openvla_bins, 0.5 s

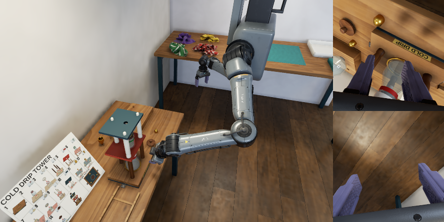R 298 -236 1855, 1 79 62, -85 33 -41, 94. L -70 247 1170, -36 36 86, -25 85 -46, 46. Base. Camera 1763, -1 -78 -62

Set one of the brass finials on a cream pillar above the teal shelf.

128 128 128 128 128 128 255 145 131 192 65 127 142 124 128 128 128
